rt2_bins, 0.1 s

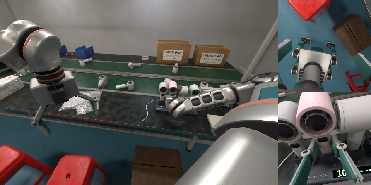R 518 -605 106, 62 -66 -43, -70 -71 7, 32. L 495 -22 273, 0 0 -100, 0 -100 0, 144. Camera 135 -51 603, 66 -47 -59, -58 -81 0

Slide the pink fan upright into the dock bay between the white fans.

0 128 127 126 131 130 127 255 128 128 128 128 128 128 0
